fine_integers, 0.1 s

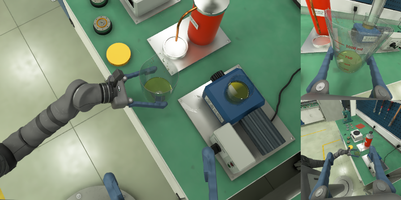R 348 -63 611, 49 70 -52, 84 -54 7, 124. L 589 153 72, 79 -50 -35, -53 -85 1, 112. Camera 308 -85 1069, 22 21 -95, 69 -73 0
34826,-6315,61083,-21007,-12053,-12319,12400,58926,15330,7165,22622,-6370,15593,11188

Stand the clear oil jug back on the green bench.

34818,-6317,61080,-21015,-12055,-12317,12400,58876,16059,4549,22678,-6298,15602,10500
